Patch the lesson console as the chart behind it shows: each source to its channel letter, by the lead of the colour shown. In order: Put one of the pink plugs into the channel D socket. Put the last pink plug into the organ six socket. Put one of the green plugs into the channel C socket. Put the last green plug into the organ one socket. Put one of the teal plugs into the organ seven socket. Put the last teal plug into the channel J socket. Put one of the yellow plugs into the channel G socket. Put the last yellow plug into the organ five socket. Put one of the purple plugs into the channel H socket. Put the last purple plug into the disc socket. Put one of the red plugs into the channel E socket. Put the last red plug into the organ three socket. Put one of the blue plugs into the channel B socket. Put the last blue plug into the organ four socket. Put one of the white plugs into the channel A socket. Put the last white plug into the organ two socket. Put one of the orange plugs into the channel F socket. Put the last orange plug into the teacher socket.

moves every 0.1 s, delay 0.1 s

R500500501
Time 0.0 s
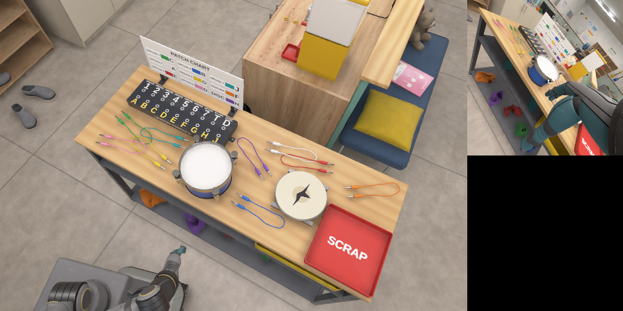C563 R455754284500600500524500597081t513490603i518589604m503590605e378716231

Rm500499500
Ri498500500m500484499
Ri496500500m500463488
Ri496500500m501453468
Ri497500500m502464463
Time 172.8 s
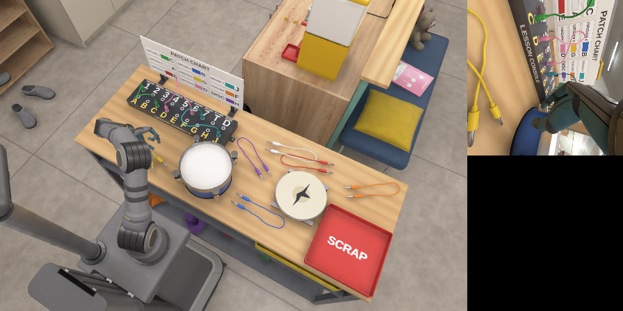C563 R417789408550576459563500578013t513521605i513557605m506536562e426710356

R499530494
R500519497
hold
R501503499500500500500
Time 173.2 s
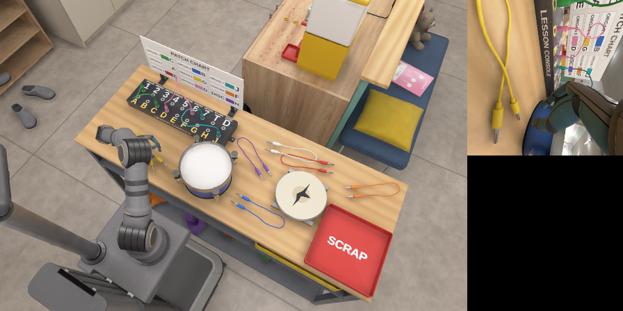C563 R416799405552571452567500574013t513521605i513557605m506536562e423718363

hold
hold
hold
R503509499500499500500
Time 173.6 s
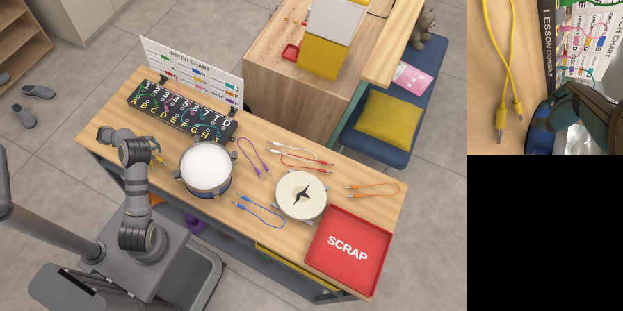C563 R416800405552571452567500574013t513521605i513557605m506536562e423719363

R505519499
R506527498500498500500
R505529499
R503526498
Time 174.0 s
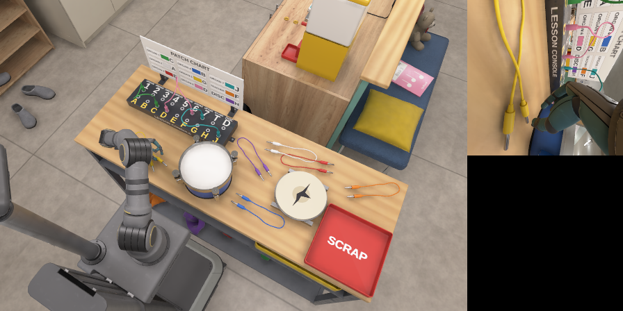C563 R418806404553571453567500575013t513521605i513557605m506536562e423721365

R502521499
R501513499
hold
hold
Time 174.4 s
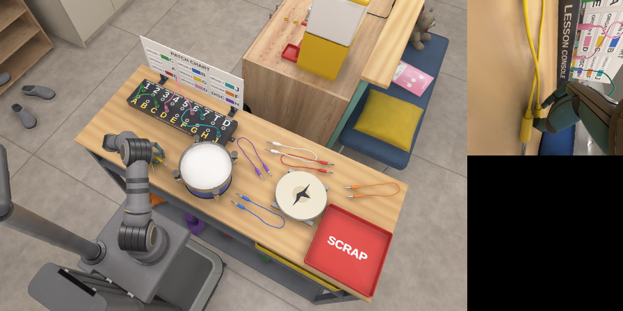C563 R418813404553571453566500575013t513521605i513557605m506536562e422725367

hold
R502500500t500506500i500496500
hold
Ri500496500
Rt501506500i501495500
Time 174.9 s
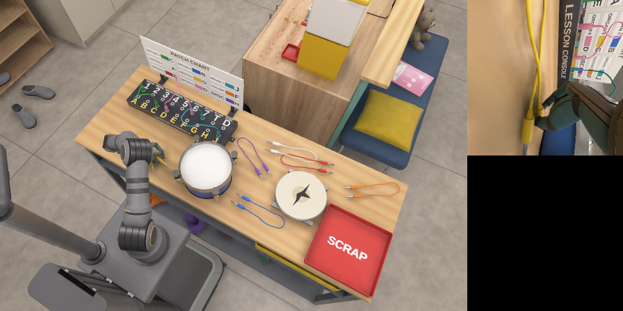C563 R418813404553571453566500575007t512525605i513555605m506536562e422725367

Rt501506500i501495500
Rt501506500i501495500
Rt501505498i501495498
Rt502514494i503485494m500500498
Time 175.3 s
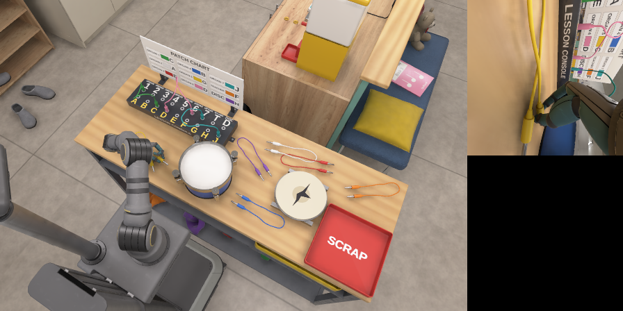C563 R418813404553571453566500575003t512529605i513553606m506536562e422725367

Rt503523489i504476489m500500497
Rt503524489
Rt503524489i504474488m500500497
Rm500500497
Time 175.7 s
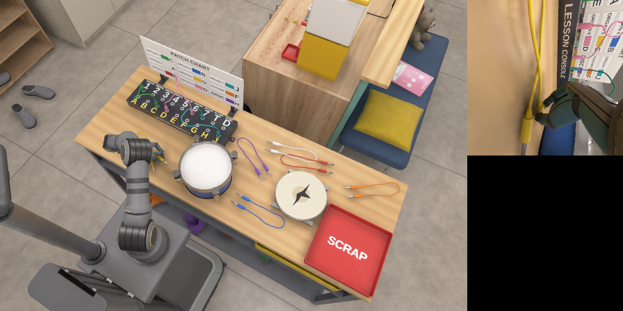C563 R418813404553571453566500575000t512532604i514552605m506537559e422725367

hold
Rm500500497
hold
hold
R501491499500499501500i505475488m500500498
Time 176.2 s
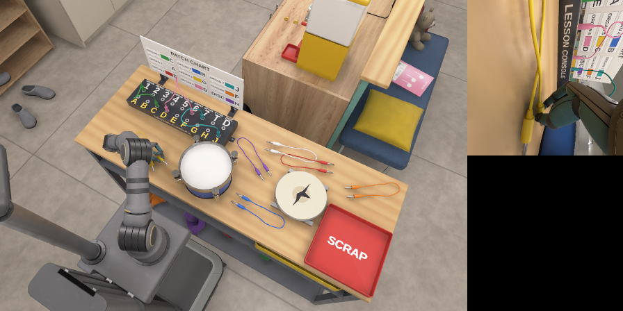C563 R418813404553571453566500575000t512531604i513551605m506537556e422725367

R501480500501499502500
R503465500504498504500t503522490i504478490m500501498e512473484
R504454501506497507500t503514495i503485495e517463475
R506444502510496512500t502512496i502487496m500501499e521453462
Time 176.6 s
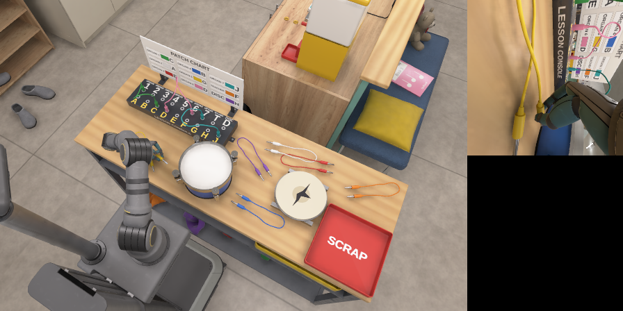C563 R418808404552572455565500576000t512531604i513551605m506537554e423721365

R507439503512494515500t502515495i502484494e521448450
R509436503514494518500t502517493i502481492
R509435503514493519500t503520491i504479490
R510435503514493520500t503523489i504477489
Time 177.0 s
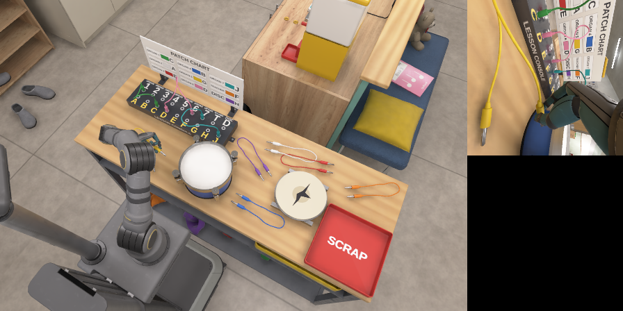C563 R420790406543584467561500579001t512530604i513551605m506538553e430705350

R510436504514493520500t504525488i505475488
R513441506513493520500
R517448510513493520500
R524459518513492521500
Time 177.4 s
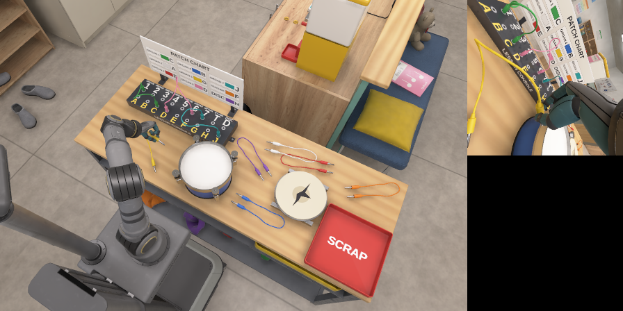C563 R422770407524596483554501584001t512531604i514551605m506538553e427692326

R531470527514492521500t504522490i504478490
R540481535514492522500t502514495i502485495
R547490540513493522500t502511496i502489496
R550496542512493522500t502512496i502487495
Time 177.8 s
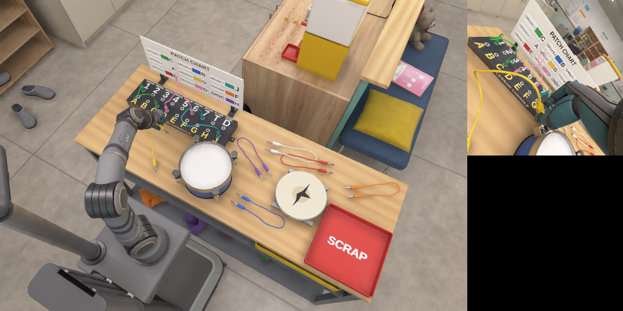C563 R430759415501600498546501589001t513531604i513551605m506538553e420690316

R551500542511493522500t502515495i503484494
R550505540511493523500t502518493i503482492e571522526
R547511537510493523500t503521491i504480491
R541521532510493523500t503523490i504477490
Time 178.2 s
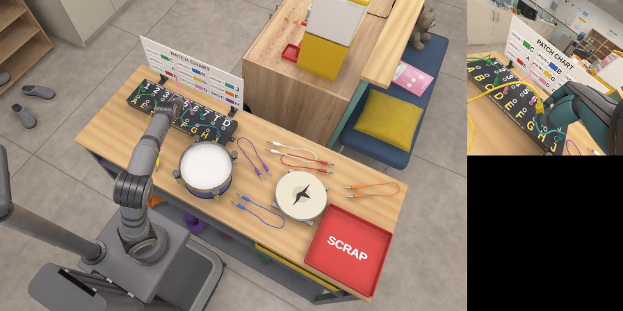C563 R444758429476597509539501592001t513530604i513551605m506538553e438693324

R534532526510493523500t504525488i505476488
R526545520509493524500
R520553514508493523500i504475488
R514556510507494521500
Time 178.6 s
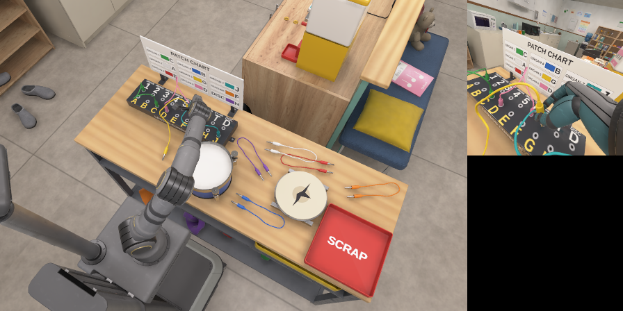C563 R455767438451586515531501595001t513531604i513551605m506538553e462707331

R510554507506495517500t502518493i503481492
R506546505504497512500t501510497i501488496
R504536503502498507500
R501522501t501511496
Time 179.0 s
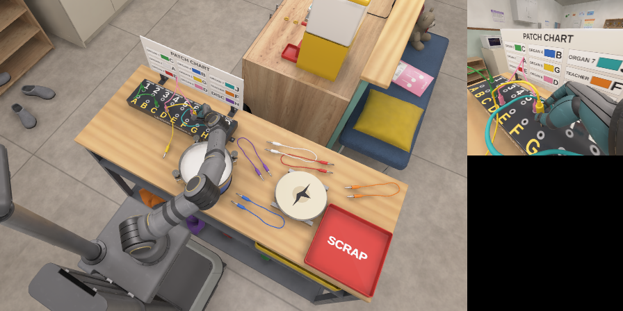C563 R459784441433573517525500597002t513530604i513551605m506538553e476727333

R500511500
R500504500
hold
hold
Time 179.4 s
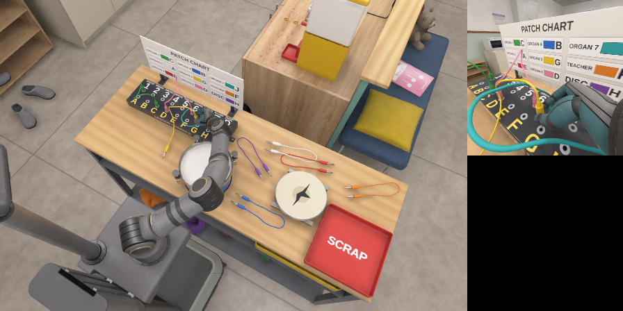C563 R459790442431571517524500597002t513530604i513551605m506538553e478732334

hold
R499503500
R497506500
R497509500
R498509500
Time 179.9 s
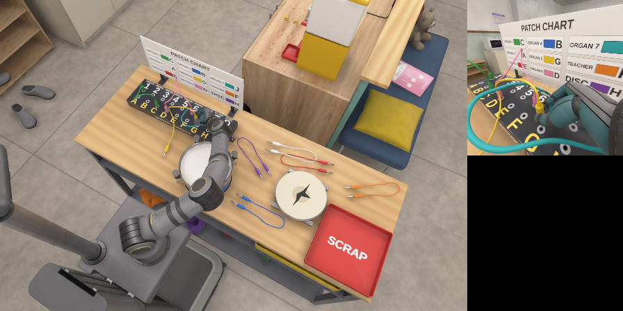C563 R459790442431571517524500597002t512530604i513551605m506538553e478733335

R499508500
R499507500
hold
R500502500
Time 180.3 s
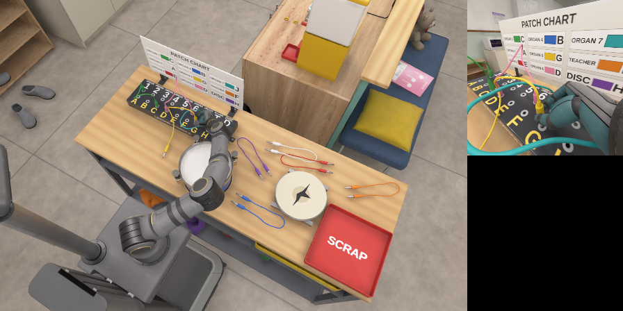C563 R458793442431571517524500597002t512530604i513551605m506538553e478734335

hold
hold
R502502499501500504500
R504504498502500508500
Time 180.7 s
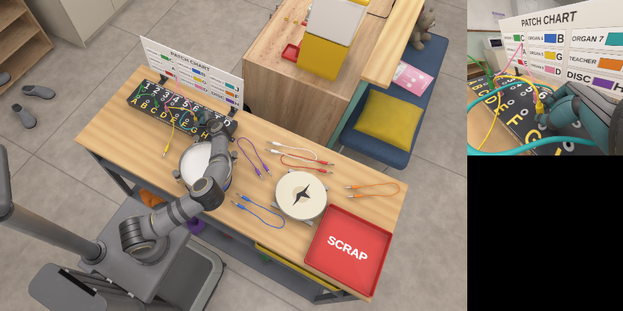C563 R458794442431571517524500597002t513530604i513551605m506538553e478735335

R504508498
R503510499502500505500
R501509500501500502500
R500507500
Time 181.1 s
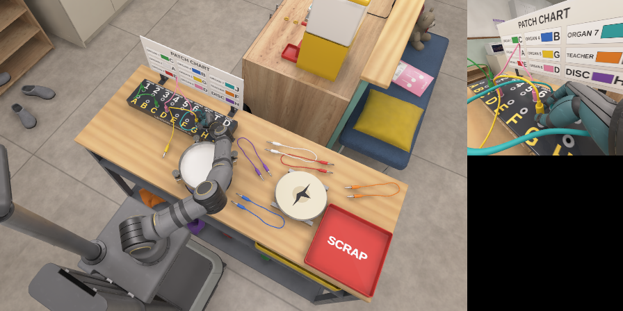C563 R459796442427565518524500597002t513530604i513551605m506538553e480739334

R500506500t501514495i503486495
Rt500512496i502488496
Rt500504499i500496499
Rt500499500i499500500
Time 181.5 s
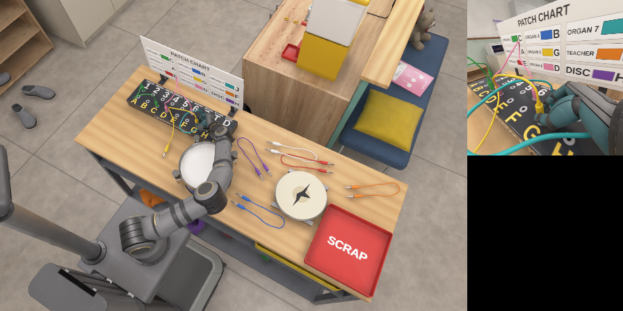C563 R459797442426565518524500597002t513530604i514551605m506538553e481741334

Rt500498500i500501500
Rt500498500i500502500
Rt500498500i500503500
Rt500498500
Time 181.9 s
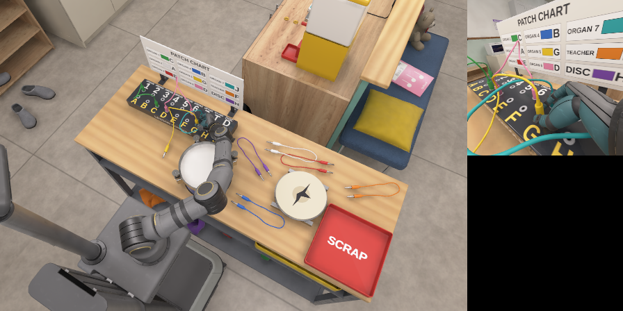C563 R459798442426565518524500597006t513527605i513554605m506538553e481741334

Rt500497500m500500501
Ri500500499m500499505
Ri500499500m500498506
R500498500500500499500m500499506
R500492500498500492500m499501503
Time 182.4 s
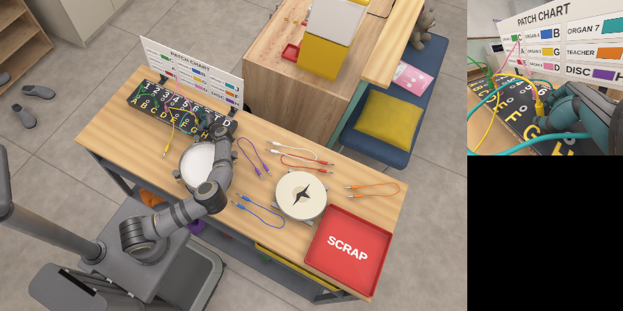C563 R459798442426565518524500597008t513524605i513555605m506536558e481741335

R499485500496500485500m499501503
R498478501495500479500
R498478501494500476500m500500502
R497483501494500476500
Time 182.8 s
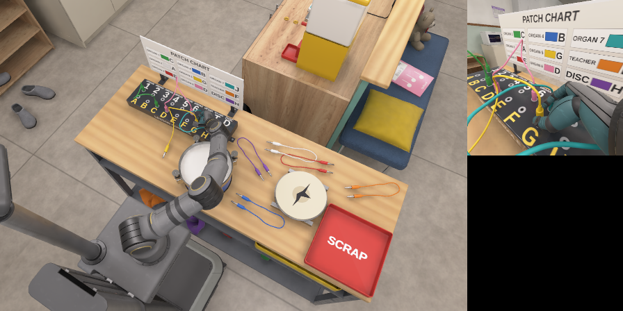C563 R459794442438577515524500597009t513524605i513554606m505537561e477733336

R497489501494500477500m500500501
R498494501495500479500
R498497500495500480500
R498498500495500480500
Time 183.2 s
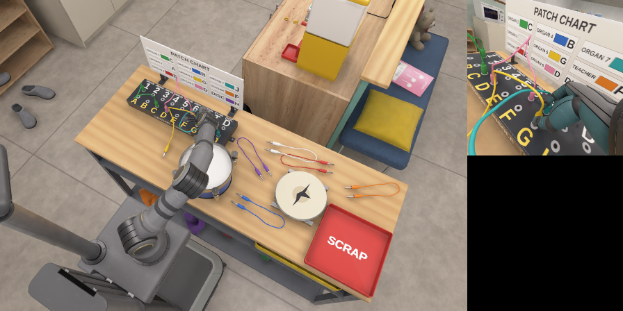C563 R459791442459591510524500597009t513524605i513554606m505537562e467719340

R497498500495500479500t500503500i500497500
R497498501495500479500t499505500i500494500
R498497501495500480500t500505500
R499497501496500486500t500501500i500498500
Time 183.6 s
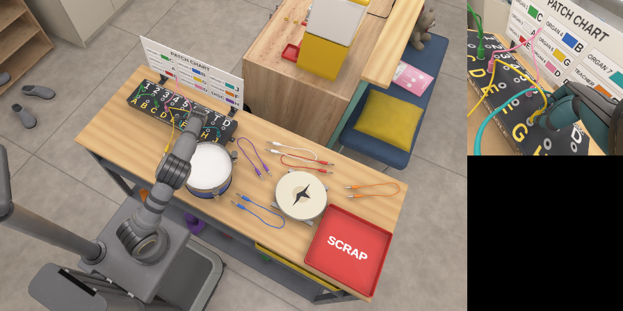C563 R458791442481598505524500597004t513527605i513551606m505537562e455711344

R500498500t501508498i502491497m500500499
Rt500502500i500499500m500500501
R500500499500500499500t500506498i501493498m500499500
R500505499t501513495i502486495m500500498
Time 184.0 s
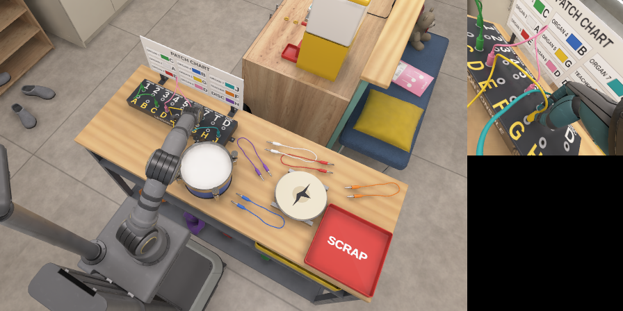C563 R459790442490599502524500597000t513530604i514548605m505537562e448708346

R500510500t502517493i503482492m500500497
R501516500t502514495i503486494m500500497
R501521500t501511496i502488495m500500497
R500524499t501510497i500489496
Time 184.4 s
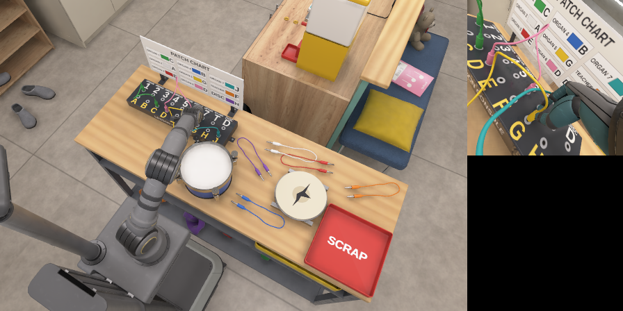C563 R459792442491600503524499597000t513532604i516545605m505537559e448708347

R499524499t501509497i499491496m500500497
R499518498
R500518498t503508498i501493498m500500497
Rt503510497i501492497
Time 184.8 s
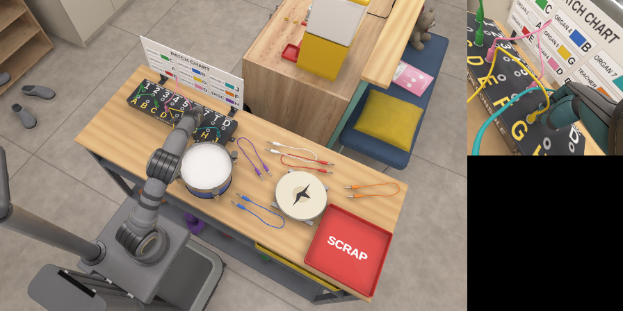C563 R459795442491599504524498597000t511531604i514544604m505537556e449710348

Rt504514495i502488495m500500498
Rt503514495i501489495m500501498
Rt503513496i501490496
R499513497
R500504497t504515495i502488495
R500499498t504513496i502490496
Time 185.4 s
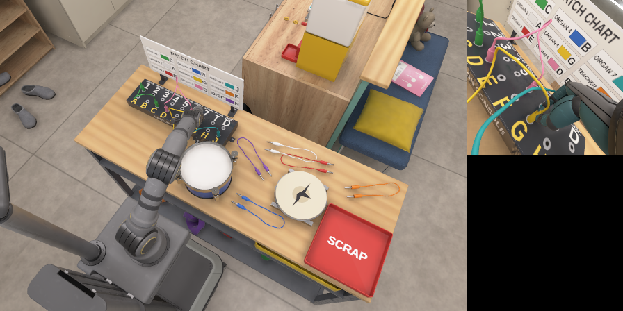C563 R459795443491599504524498597000t510531604i514544604m505538553e449710348

R500498498t503504499i500499499m500499504
R500497499t502493500i499508500m500497505
R499494499t502490501i499511501m500499505
R500488499t501489501i499511501
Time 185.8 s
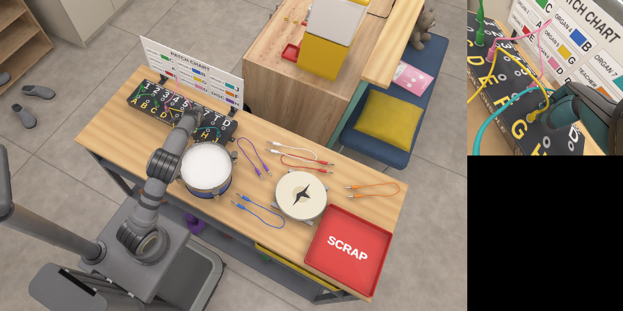C563 R459794442490600502524500597000t512531604i513548605m505536556e449709347

R501480499t500494501i499507501m500500502
R501473500i500502500m500500502
R501468500m500500502
R501472500m500500502
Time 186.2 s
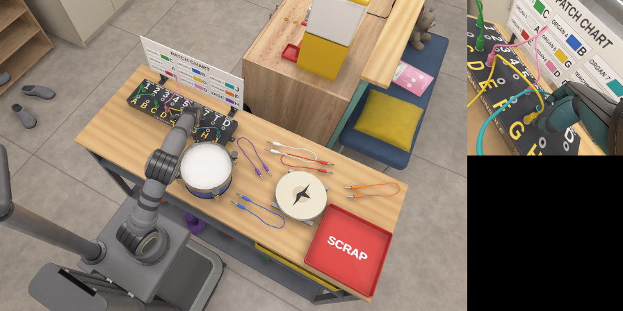C563 R458789442490600502524500597013t512521605i513558606m505536559e448707345

R500481499m500500502
hold
R501497500m500501501
hold
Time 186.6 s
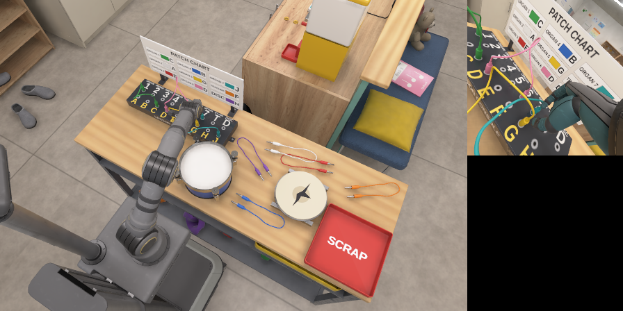C563 R458782442490600502524500597013t512521605i513557605m505536562e447705343

hold
R498497489
R495494478
R492490464
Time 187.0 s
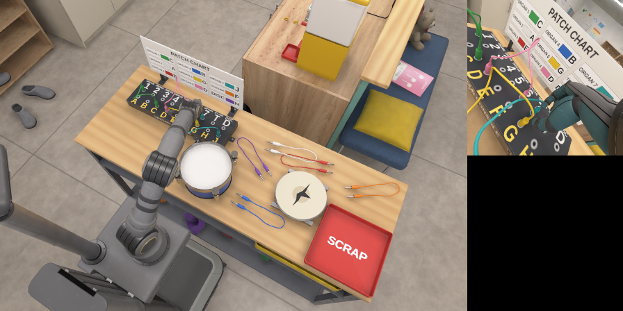C563 R458782441490600502524500597013t512521605i513557605m505537562e447705343

R489486456500501500500
R487479454499503498500
R485470458498506495500
R484458468497509491500
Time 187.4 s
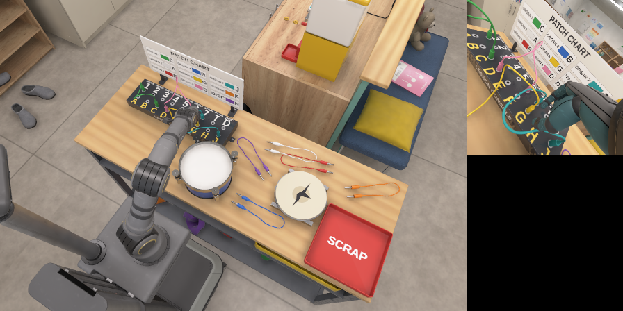C563 R455777429491600503525499597013t512521605i513557605m505537562e442697332

R482449477495513489500
R477445483494516486500
R471449485493518485500
R462460483492519484500
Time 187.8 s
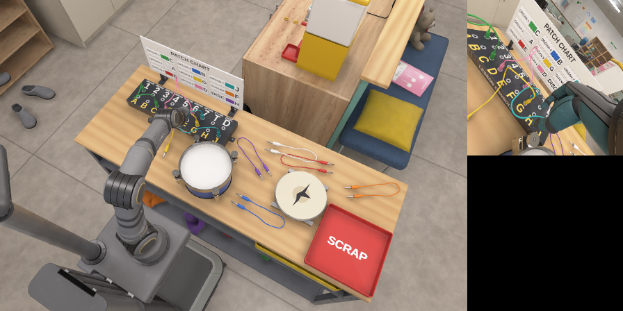C563 R449763420502600499536500593013t512521605i513557605m505537562e428691322

R453472479491519484500
R444485476491519485500
R439493474490519485500
R440503474489519485500e502506529
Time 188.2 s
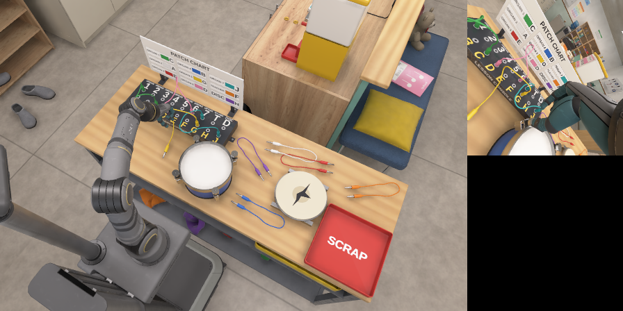C563 R436752413518598487555501583013t512521605i513557605m505537562e422690319

R445512476488519486500e505512543
R455526481488519487500
R465540486487519488500
R476554491486518488500
